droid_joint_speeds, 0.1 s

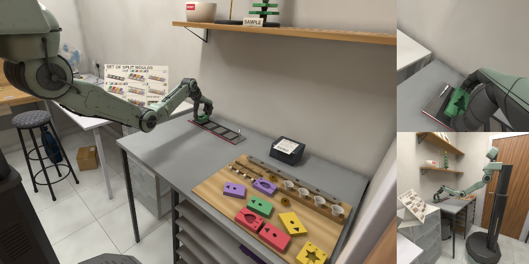R joints -2 47 61 -8 -70 15, 872 16 45, 4 2 -100, 98 -22 4, 71, tips 20 11 149, 31 101 150, 9 101 149, -14 52 67. Torso joints 594. Base. Camera -146 -639 594, 73 49 -48, 57 -82 3

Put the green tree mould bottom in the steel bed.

[0.00, 0.00, 0.00, 0.00, 0.00, 0.00, 0.51, 0.000, 0.000, 0.000, 0.000, 0.000, 0.000, 0.000, 0.000, 0.000, 0.000, 0.000, 0.000, 0.000, 0.000, 0.000, 0.00]
